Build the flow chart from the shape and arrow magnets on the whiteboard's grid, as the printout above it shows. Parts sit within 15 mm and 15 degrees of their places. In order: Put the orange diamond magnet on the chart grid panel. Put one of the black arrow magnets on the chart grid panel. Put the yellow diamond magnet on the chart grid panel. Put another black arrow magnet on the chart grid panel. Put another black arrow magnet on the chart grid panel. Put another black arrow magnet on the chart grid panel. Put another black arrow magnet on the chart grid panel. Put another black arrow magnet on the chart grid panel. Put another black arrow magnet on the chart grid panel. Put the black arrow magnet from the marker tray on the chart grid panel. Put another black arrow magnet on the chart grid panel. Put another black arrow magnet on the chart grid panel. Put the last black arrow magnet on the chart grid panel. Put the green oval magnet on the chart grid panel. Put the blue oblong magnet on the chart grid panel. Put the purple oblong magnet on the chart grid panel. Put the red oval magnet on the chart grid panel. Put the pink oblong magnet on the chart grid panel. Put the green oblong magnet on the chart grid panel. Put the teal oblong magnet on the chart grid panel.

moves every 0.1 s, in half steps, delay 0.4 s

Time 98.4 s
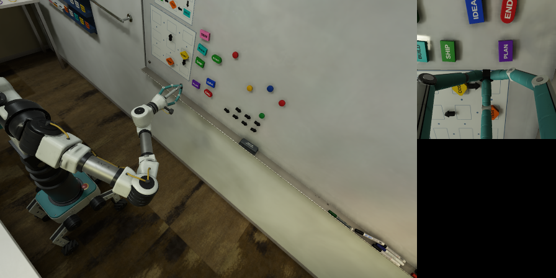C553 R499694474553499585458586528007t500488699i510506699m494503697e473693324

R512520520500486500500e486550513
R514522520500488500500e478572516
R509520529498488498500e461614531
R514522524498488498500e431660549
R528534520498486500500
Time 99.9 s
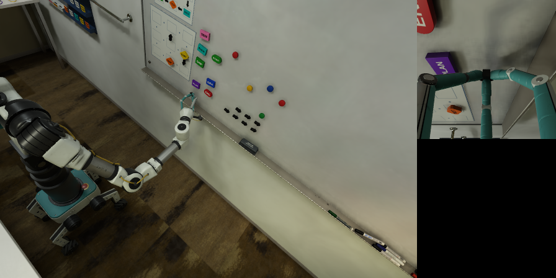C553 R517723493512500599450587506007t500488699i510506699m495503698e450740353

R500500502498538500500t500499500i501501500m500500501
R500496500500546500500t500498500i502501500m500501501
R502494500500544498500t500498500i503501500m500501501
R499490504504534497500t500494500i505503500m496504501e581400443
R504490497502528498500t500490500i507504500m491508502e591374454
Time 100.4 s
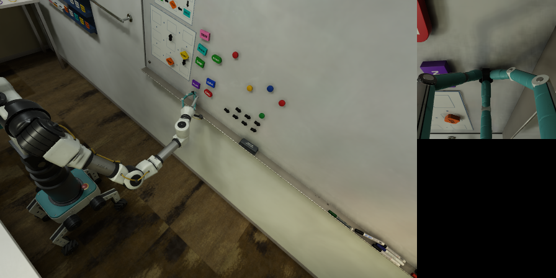C553 R520723496519501598451587509010t500486699i511507700m492504698e451740356

R507496493502524500500t500494500m489507502e569398476
R508498490500526500500m488506503e547428492
R504502489498530500500m492504502
R499500494498528500500m496502502
R500500498498522500500i501500500m499501502
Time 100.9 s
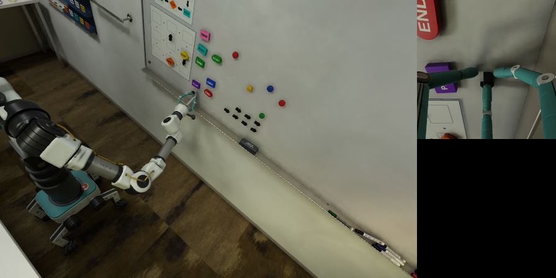C553 R520723495543499590455587522028t500476699i518510700m485510698e462727345

R500500500m501500502
Rm503499501
Rm505499501
Rm506499500
Rm507499500
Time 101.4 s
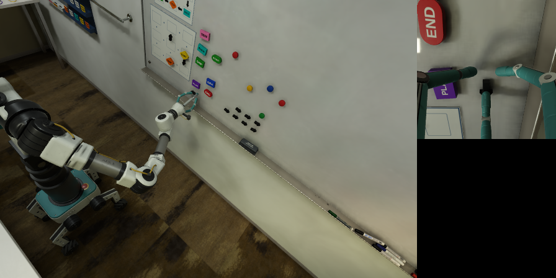C553 R522723493557500582459587528038t500476699i520511700m474514700e468717344

R507498505m508499500
R509498507m509499500
R510496508m508499500
R512494508m508499500
R478472467
R430442411m505499501
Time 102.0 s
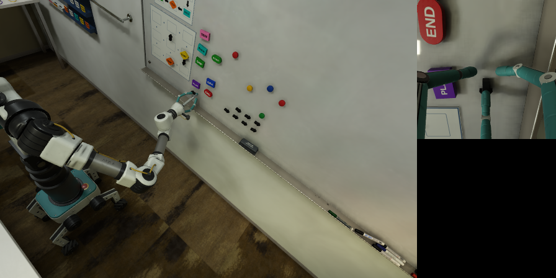C553 R521723493557500582459587528037t500476699i520511700m476513700e468717345

R380416359m502498500
R363412345500498500500t500504500i496498500m501497500e497402344
R409442398500490500500t500505500m500498500e499412389
R465480461502482500500t500501499i498499499m502498499e502436439
R507506507502474500500t500505498i493496497m507495497e502468477
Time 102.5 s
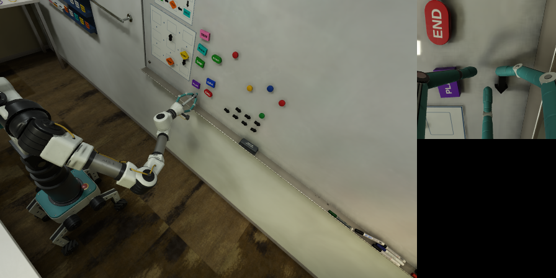C553 R519721489558500581459587529032t500476699i520511700m484512700e468715341

R525516524502472500500t500501500i499500500m499500500e501488494
R527518528500470500500
R525518528500470500500
R521518529498472500500e500516512
R520520523498476500500e509496517
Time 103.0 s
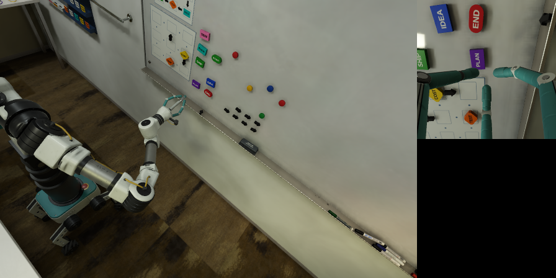C553 R504711471552500586457587526021t500481698i515509698m487508698e469700320

R522520521496480501500e520468521
R522518519498482500500
R521516517498482500500
R519514517498482500500
R517512515498482500500
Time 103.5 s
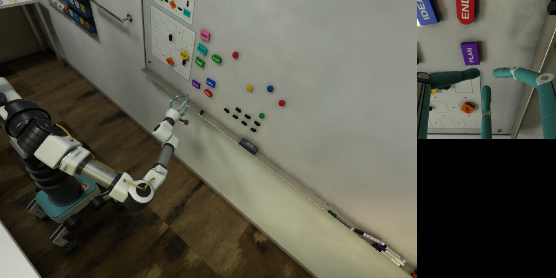C553 R508715477534499594453586518024t500481699i516509699m484509699e469702322

R515510518498482500500
R516510520498480500500
R521516525498476500500
R528520530498472500500
R523518526498476500500
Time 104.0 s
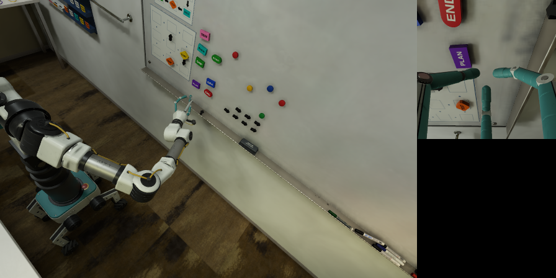C553 R512719481522499597452587512024t500481699i516509699m484509699e474691328

hold
R501502506498494500500
R496496499
hold
hold
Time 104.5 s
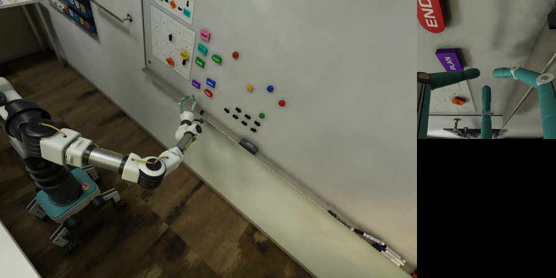C553 R516722487506499600450587504024t500481699i516509699m484509699e479684339

R481482485500506500500
R466468467500514500500
R449454452500520498500
R441444441500524498500
R437444442500526500500
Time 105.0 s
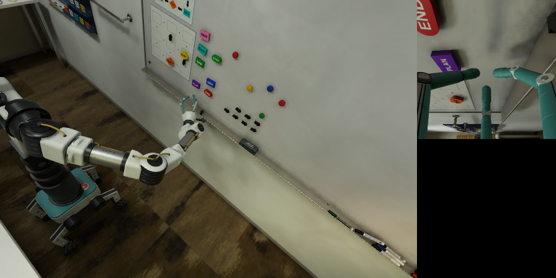C553 R517723487503500600450587501024t500481699i516509699m484509699e479683341

R440446446500524500500
R442452449500522500500e465534427
R449454454502520498500
R452456458502518498500
R457456461502518498500
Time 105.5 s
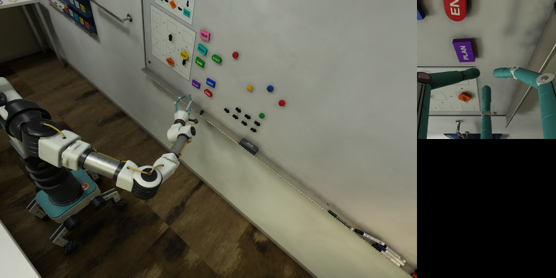C553 R509715478516500599451587508024t500481699i516509699m484509699e475684325

R461460464502518500500
R474474476
hold
hold
hold
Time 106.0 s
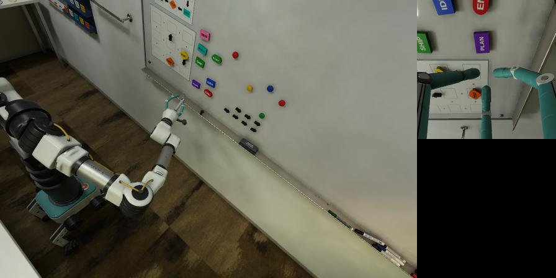C553 R500706468530501595452587514024t500481699i516509699m484509699e469688312

hold
hold
hold
hold
R494496503
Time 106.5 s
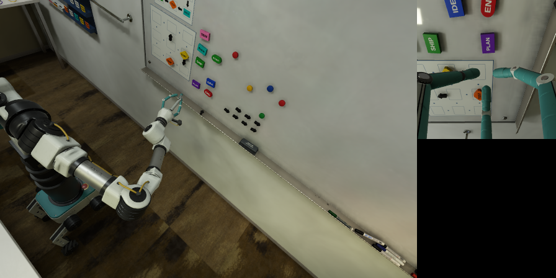C553 R498703465535500594453587517024t500481699i516509699m484509699e468686310

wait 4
R494492501
R495482505504504499500
R495464509508506499500
R497444517512510498500
R499426520514514500500
R500414522516520501500
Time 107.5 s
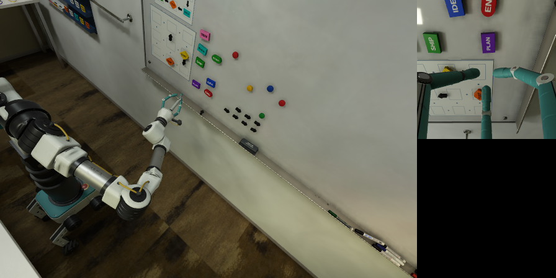C553 R498703465535500594453587517024t500481699i516509699m484509699e468686310

R503416520513524504500
R505428519505528505500e518510546
R505448517495530507500e521504549
R497472517483528509500
R487498517471524511500
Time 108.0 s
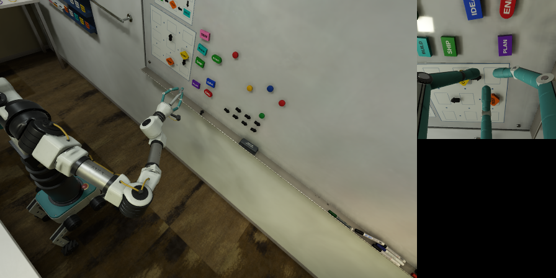C553 R499692468541493591455585527024t500481699i516509699m484509699e469689313

R474522517461520511500
R462538515453514510500
R453548510450506507500
R448550507450500505500
R452544502456498504500
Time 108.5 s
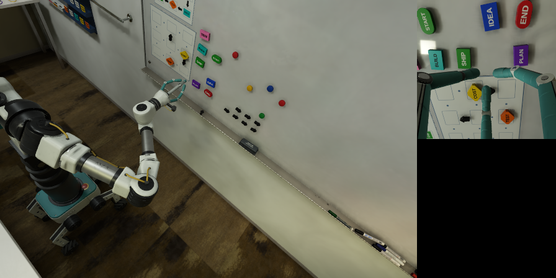C553 R501683471558499582456584532024t500481699i516509699m484509699e473690324

R460534501466496502500
R473520499478498502500
hold
hold
hold
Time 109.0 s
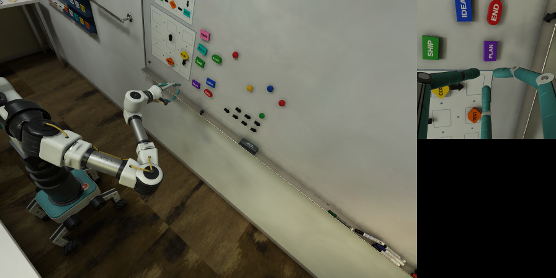C553 R493694472561527574454588506024t500481699i516509699m484509699e477689334

hold
hold
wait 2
R498498498
hold
hold
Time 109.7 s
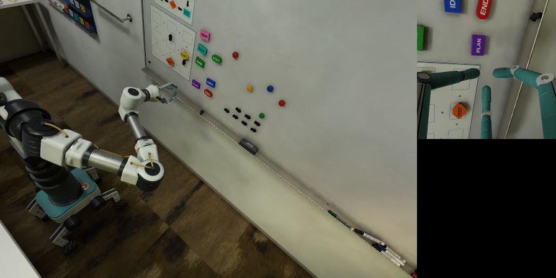C553 R490698472560534572453588497024t500481699i516509699m484509699e477688337

hold
R516508499494498503500t500497500i503501500m498502500
R541520501489498508500
R575538501480500516500i502501500m498501500
R600552501475500521500
R618562502470500526500
R624566501470500526500
R620560499470500526500
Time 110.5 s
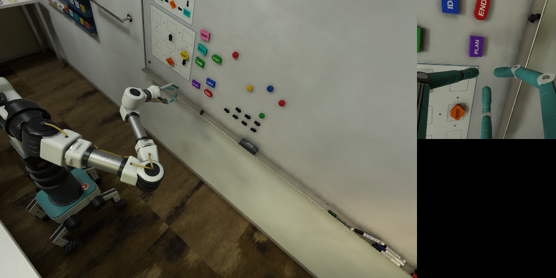C553 R492699472559537572452587495028t500479699i518510699m482511699e477688336

R608556501474500523500
R586544501477500520500
R565534501482500515500
R536520500
R516508499
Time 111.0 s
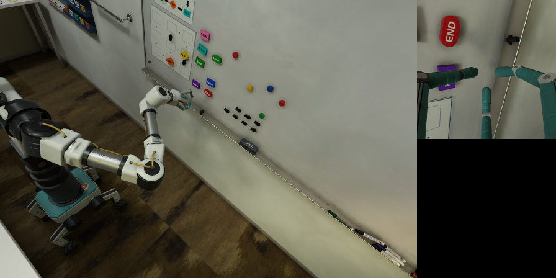C553 R515713472552559562439576479030t500478699i518510699m481511699e478683337

hold
hold
hold
R498498498508512509500
R497498496516526520500t500504499i494497498m506497498
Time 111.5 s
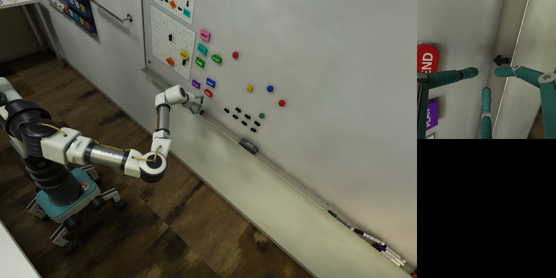C553 R527721472545571555431567471030t500478699i518510699m481511699e479682342

R497498492531546535500t500501500i498499500m502499500
R496498490540562546500t500501500i499499500m501499500e496512490
R496500487546572555500t500504499i495497499m505497499e496514489
R496500487548576557500t500499500i500500501m500500501e496514489
R496500487549576558500t500503500i496498499m504498499
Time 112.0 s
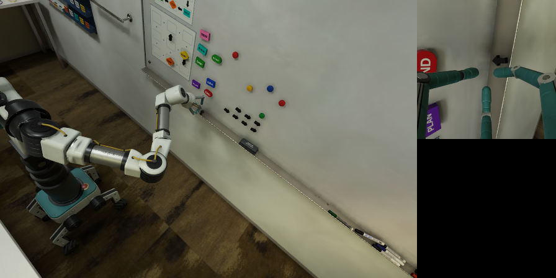C553 R528722471545571554426563479024t500481699i515509698m484509698e479682342

R496500489551578558500t500499501i503502501m497502501
R496498487551578558500
R496500487551578558500
R496500487548572555500
R496500489543566551500
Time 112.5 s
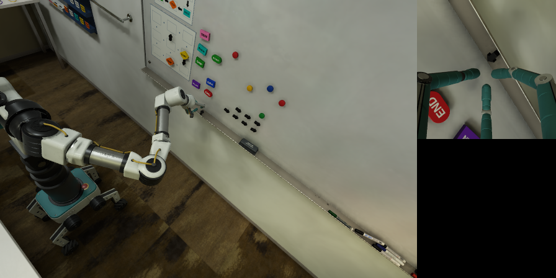C553 R527722469545571554411528536018t500483699i513507698m487507698e479685341

R494498491536554542500
R495498495526542532500
R495498497516526520500
hold
hold
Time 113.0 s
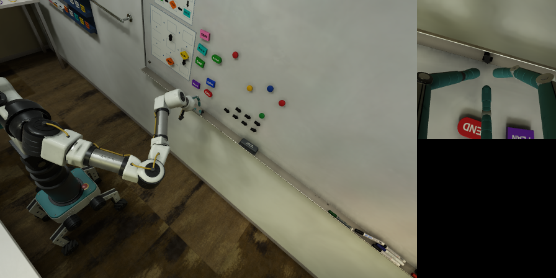C553 R527723466545571555440479577024t500482699i516509699m484509699e477689339

hold
hold
R517510517484496511500
R534522535468492524500
R545530549459486534500
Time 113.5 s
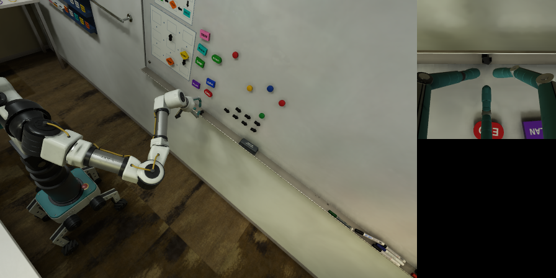C553 R527723466545571554456465583024t500482699i516509699m484509699e477691339

R539530550459486534500
R524516532472488523500
R509506517
R501500504492498503500
hold
hold
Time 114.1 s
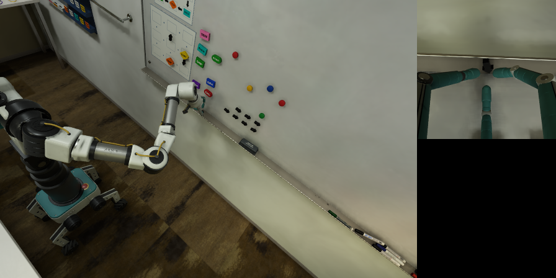C553 R532728470533584544456473585024t500482699i516509699m484509699e479688357

hold
R503514508
R509530515500502500500
R509542517
R506540511
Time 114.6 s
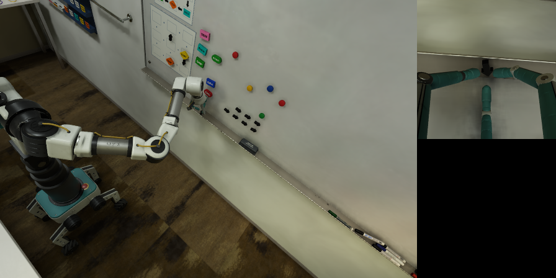C553 R534730473525590536454478586024t500482699i516509699m484509699e479686365

R501528504
R498518498
hold
hold
hold
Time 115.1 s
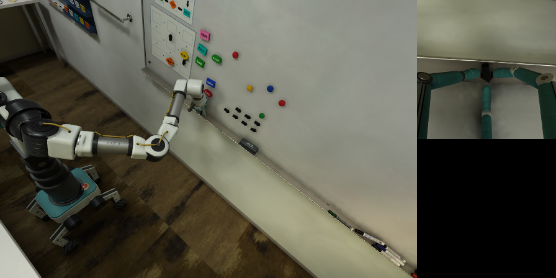C553 R535737475525590535455478587024t500482699i516509699m484509699e478689368

Rt500502500i498499500m502499500
Rt500504500i496498500m504498500
R498498500
Rt500504500i496498500m504498500
Rt500504500i496498500m505497500
Rt500504500i496498500
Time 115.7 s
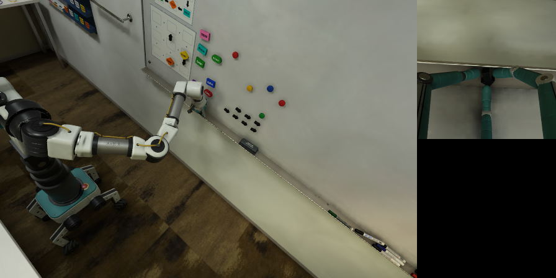C553 R535739475525590536455478587021t500483699i515509699m485509699e478690367

Rt500501500i499499499m502499499
Rt500504498i493496497m508496497
R496498501500500500500t500507497i491494496m509495496
R496490499m508495497
R498480498i491493496
R498468498m503498499e503482504
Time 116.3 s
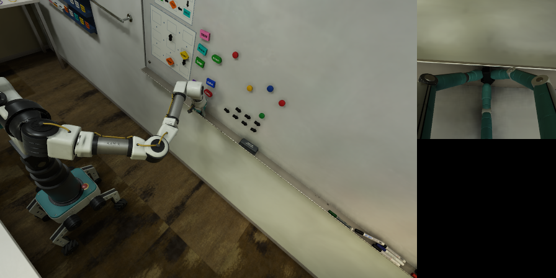C553 R536738475525590536455478587014t500487700i511507700m487507700e478690367

R498460500t500504499i495493498m498501502
R496466501i496492498m497502502
hold
Rm500501500
hold
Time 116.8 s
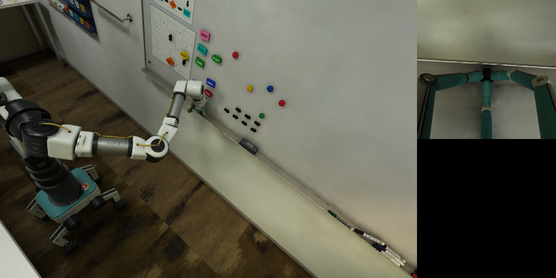C553 R536737475525590536455478587007t500489699i509507699m494504697e478689367

Rt500504499i496494498m503498499
hold
R493492493507502493500m501499500
R485482484521504482500m499501500
R474470468539506467500i496493498
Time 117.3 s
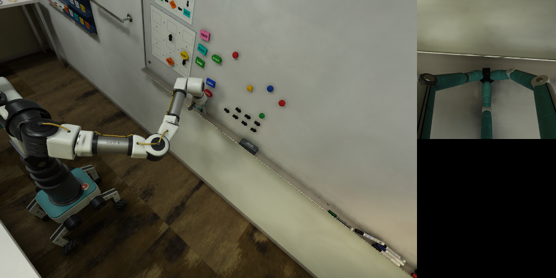C553 R535733475525590536455478587010t500488699i510507699m491506699e478687368

R461456452560508451500
R450448448571508443500t500506498i494492497m502499499
R445448451574506445500t500507498i493492497m505497498
R444450461566502450500m504497499
R452460470556500458500m502499500
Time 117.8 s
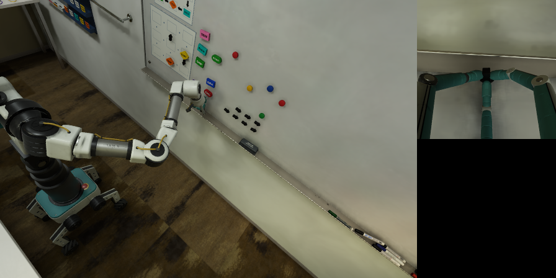C553 R535731474533584543455474585009t500488699i510506699m492505698e479689358

R462470478545500466500t500506498i493491496m499500500
R475482486528500477500
hold
hold
Rt500504499i496494498m498502502
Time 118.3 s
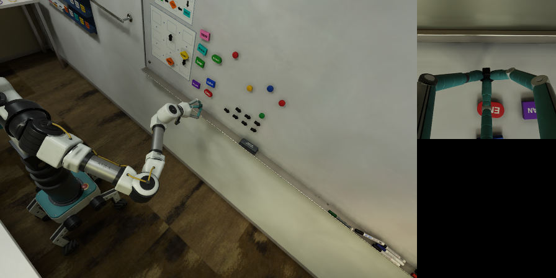C553 R528719466559541570446455571007t500488699i510506700m495503697e472698326

Rt500503499i497495498m497502502
Rt500504499i496494498
R488494512504500497500i495495498m502499499
R471488529507500495500m502499499
R445480558512500490500e496552547
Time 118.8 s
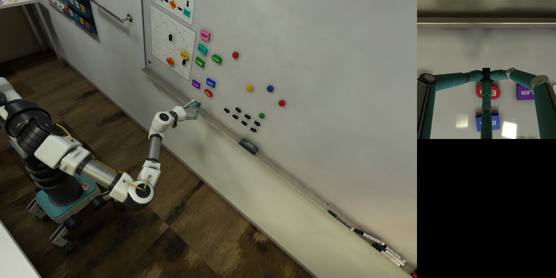C553 R526716465562526574442452566008t500488699i510506699m493504698e469702322

R419472585520500484500i496494498m499500500e491576575
R401466607523500480500
R392462616526500477500
R391462619526500477500m501499500
R388462617526500477500e455592628
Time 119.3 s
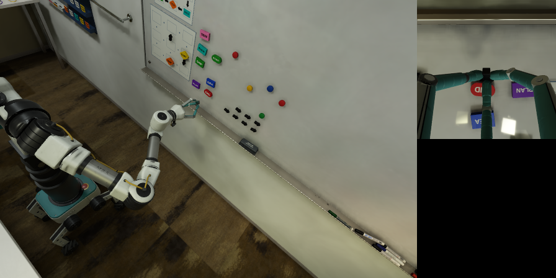C553 R523714468563522575441451564009t500488699i510507699m493505698e468706325

R390462617526500477500e450580631
R391462619526500475500m499501500e446566631
R391462621526500475500e442556632
R391462621526498477500m500500499e440542632
R389462619526498477500t500506498i494493497m503498499e441528630
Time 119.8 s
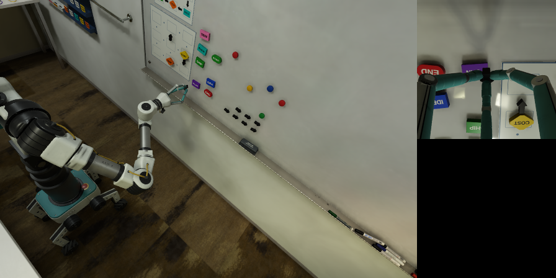C553 R502706490564500577434450556009t500488699i510506699m493504698e462726348

R388462617526498477500t500505498i495494497m502499499e443514630
R388460613526500477500t500506498i495493497m502499499e445500629
R385462611526500477500i494492497e445488627
R389462609524498477500t500507498i493491497m502499500
R399464605523498478500t500505499i496493498m498501501
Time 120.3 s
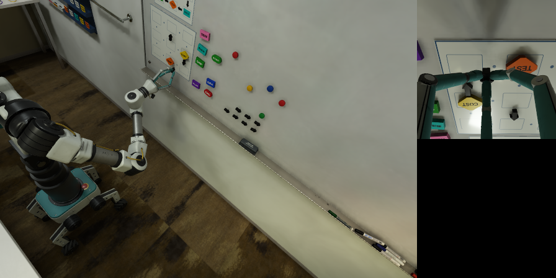C553 R483699512563479575427451548009t500488699i510506699m492505698e450737375

R419468595519498482500t500504499
R441474581516498485500
R469482564i496495498m501500500
R494490548
R510494533m501499500
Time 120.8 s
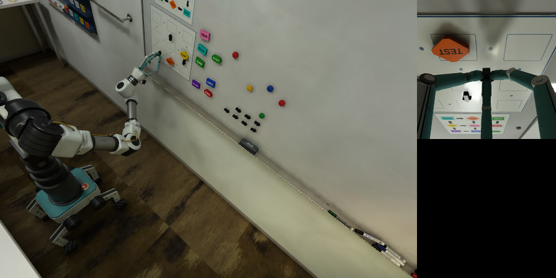C553 R458689536557454568419456538007t500488699i510506699m494503697e438735401

R514496522498500502500
R508496513493500505500t500502499i498497499
R503498508486500513500t500499500i501500500m500501500
R500500502477500520500m499501500
R500502500468500528500t500499500i502501500m499501500
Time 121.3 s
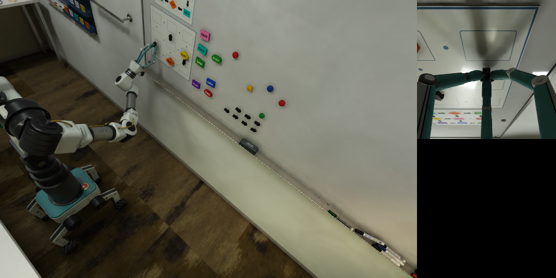C553 R451686549554446565416458535008t500488699i510507699m493504698e432728415

R500506498461500533500t500498500i502501500m499501500e470530491
R497510496458500536500t500496500i503501500m499500500
R497510496459500534500t500491500i508504500m494503501
R497508496464500529500m493503501
R498504498473500521500m493503502
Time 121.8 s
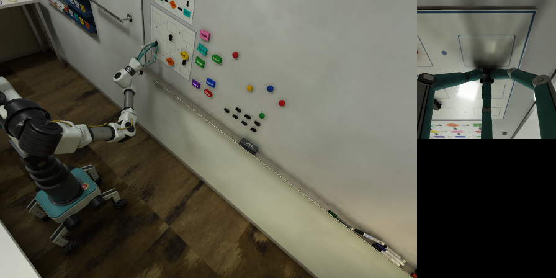C553 R453686551558457569420455539013t500487699i511508700m490507698e430731414

Rm494502502
hold
hold
hold
Rm498501502
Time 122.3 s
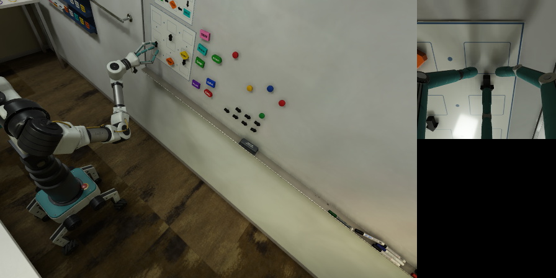C553 R452689550563488577429450551033t500477699i520512700m480512698e423734415

R505500505
R506498509
R508496513m498501502
R500490502
R455462449m498502503
R398430384m497503504e477536476
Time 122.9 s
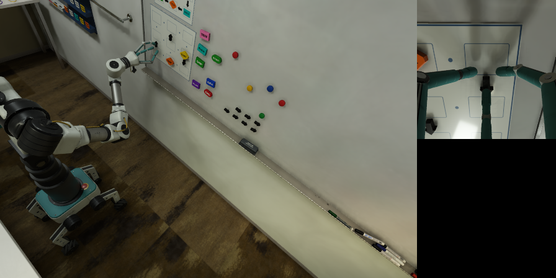C553 R452690550563492577431450552034t500477699i520512700m479512699e423734415

R357404330500500502500t500501500i498498500m501500501e462548468
R412430333509506515500t500504501i496497500m506497499e469548461
R505476365519512527500t500504500m506497498
R588516399529516538500i496498499m508496497
R623532414534518543500t500501500i499500500m502499499
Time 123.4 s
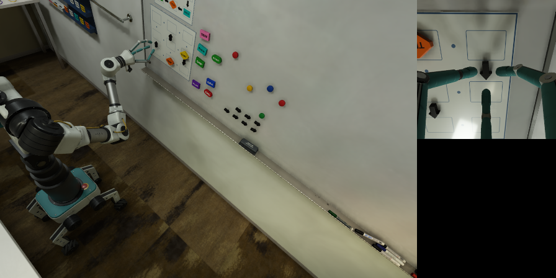C553 R444683541563492577431450552035t500477699i520512700m477513702e421736414

R630534418536520542500e503536438
R630534420538520542500e503532445
R630536420537522540500e503528447
R630536420539522538500
R630534420541522537500
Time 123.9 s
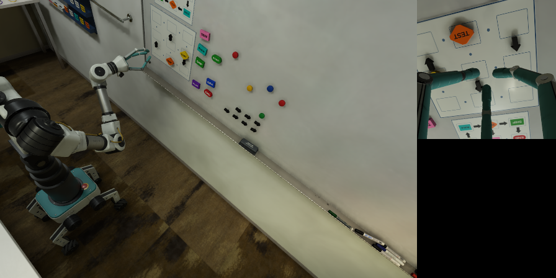C553 R447680517569495572444433549022t500481699i515509699m486508699e418746404

R630534420541522536500
R631534422543522535500e496516466
R631536422542522533500e499512472
R631534422544522531500e500510478
R631536422544522531500e500506486
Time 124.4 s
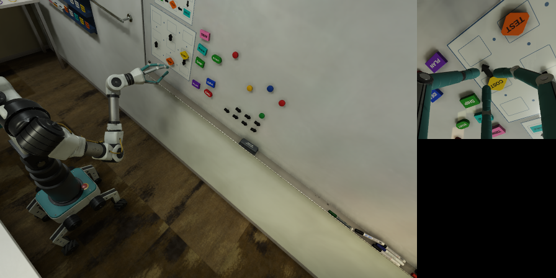C553 R478688499580500560476408531023t500481700i516509700m485509699e418751394

R631534422546524529500e501504492
R633534422546524529500e504498499
R633536422547526526500e505496505
R633534422547526524500e508492511
R631534422549526524500e513488516
